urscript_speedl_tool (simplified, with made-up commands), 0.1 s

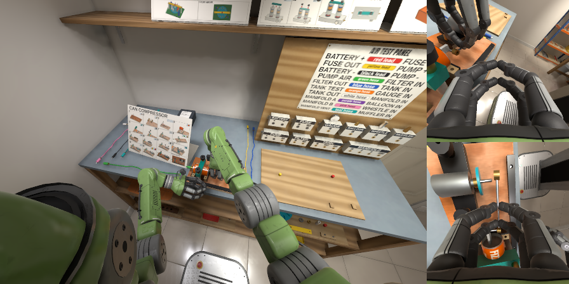R 31 694 389, 10 98 -17, -35 -13 -93, 0, tips 18 -7 146, 18 8 146, -18 6 145, -18 -5 145. L -52 690 308, 92 38 -7, 5 -30 -95, 0, tips 18 5 146, 18 -8 146, -18 -7 146, -18 6 146. Base. Camera 768, 0 74 67, 100 0 0

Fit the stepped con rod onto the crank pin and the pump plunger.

right: speedl(in_tool([0.000, -0.015, -0.004, -0.02, 0.00, 0.09]), a=5)
right: rq_move(255)
right: set_thumb([0.000, 0.000, 0.000])
right: set_index([0.000, 0.000, 0.000])
right: set_middle([0.000, 0.000, 0.000])
right: set_ring([0.000, 0.000, 0.000])
left: speedl(in_tool([0.000, 0.000, 0.000, 0.00, 0.00, 0.00]), a=5)
left: rq_move(255)
left: set_thumb([0.000, 0.000, 0.000])
left: set_index([0.000, 0.000, 0.000])
left: set_middle([0.000, 0.000, 0.000])
left: set_ring([0.000, 0.000, 0.000])
set_base([0.000, 0.000, 0.00])
